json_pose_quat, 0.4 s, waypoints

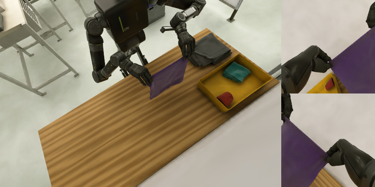R 466 -128 1120, 61 22 -76, 72 26 64, 0, tips 15 38 125, 20 51 126, 4 49 125, -12 46 122, -28 49 109. L 467 124 1133, 60 -22 -77, -72 26 -64, 0, tips 17 -39 125, 23 -52 126, 4 -47 125, -13 -47 121, -27 -49 110. Base. Camera 800 -305 1786, -41 12 -91, 54 83 -14
{"right": {"position": [0.466, -0.128, 1.120], "rotation": [0.196, 0.539, 0.769, 0.281], "gripper": 0.000, "thumb": [0.015, 0.038, 0.125], "index": [0.020, 0.051, 0.126], "middle": [0.004, 0.049, 0.125], "ring": [-0.012, 0.046, 0.122], "little": [-0.028, 0.049, 0.109]}, "left": {"position": [0.467, 0.124, 1.133], "rotation": [0.195, -0.538, 0.771, -0.281], "gripper": 0.000, "thumb": [0.017, -0.039, 0.125], "index": [0.023, -0.052, 0.126], "middle": [0.004, -0.047, 0.125], "ring": [-0.013, -0.047, 0.121], "little": [-0.027, -0.049, 0.110]}, "base": [0.000, 0.000, 0.000]}

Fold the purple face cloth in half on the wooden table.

{"right": {"position": [0.467, -0.129, 1.120], "rotation": [0.197, 0.540, 0.769, 0.281], "thumb": [0.018, 0.068, 0.112], "index": [0.019, 0.033, 0.119], "middle": [0.005, 0.042, 0.121]}, "left": {"position": [0.468, 0.125, 1.134], "rotation": [0.196, -0.538, 0.770, -0.280], "thumb": [0.018, -0.066, 0.112], "index": [0.019, -0.034, 0.118], "middle": [0.005, -0.042, 0.122], "little": [-0.027, -0.050, 0.110]}}
